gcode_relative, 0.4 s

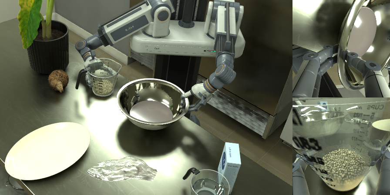R 355 -425 65, 87 46 -16, 47 -88 0, 112, tips 0 -63 147, 12 69 148, -12 63 147. L 549 -59 83, -9 -56 -82, -14 -81 57, 0, tips 0 8 145, 12 -5 146, -12 -5 146. Camera 1806 -327 1144, -78 6 -63, 2 100 7

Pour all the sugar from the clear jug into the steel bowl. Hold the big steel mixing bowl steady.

T1 G91 G1 X76.6 Y-14.1 Z4.6 A-2.5 B-1.8 C-4.4 S94.9
T1 M100 (thumb) 0.0 14.4 -1.1
T1 M100 (index) 0.0 -8.5 0.7
T1 M100 (middle) 0.0 -9.8 0.3
T2 G91 G1 X0.0 Y-0.1 Z0.0
